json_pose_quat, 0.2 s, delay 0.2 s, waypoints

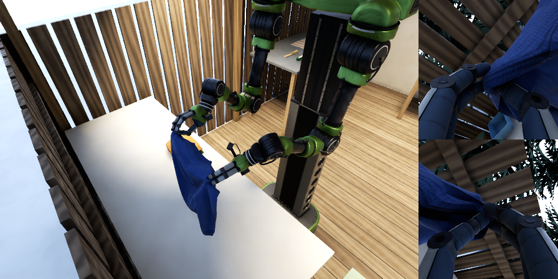R 665 -113 514, 99 9 -7, 9 -29 95, 0, tips 0 -5 145, 12 2 147, -12 6 147. L 671 114 434, 98 -14 -12, -18 -59 -79, 0, tips 0 6 146, 12 -6 148, -12 -4 147. Base. Camera 1004 590 1134, -43 -62 -66, -79 61 -5
{"right": {"position": [0.665, -0.113, 0.514], "rotation": [0.378, 0.569, 0.459, 0.568], "gripper": 0.000, "thumb": [0.000, -0.005, 0.145], "index": [0.012, 0.002, 0.147], "middle": [-0.012, 0.006, 0.147]}, "left": {"position": [0.671, 0.114, 0.434], "rotation": [0.252, -0.647, 0.379, -0.612], "gripper": 0.000, "thumb": [0.000, 0.006, 0.146], "index": [0.012, -0.006, 0.148], "middle": [-0.012, -0.004, 0.147]}, "base": [0.000, 0.000, 0.000]}

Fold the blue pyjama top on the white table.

{"right": {"position": [0.673, -0.106, 0.550], "rotation": [0.422, 0.532, 0.484, 0.552], "thumb": [0.000, 0.019, 0.131], "index": [0.012, -0.018, 0.136], "middle": [-0.012, -0.015, 0.136]}, "left": {"position": [0.673, 0.087, 0.404], "rotation": [0.182, -0.687, 0.324, -0.625], "thumb": [0.000, -0.019, 0.131], "index": [0.012, 0.017, 0.136], "middle": [-0.012, 0.016, 0.136]}}
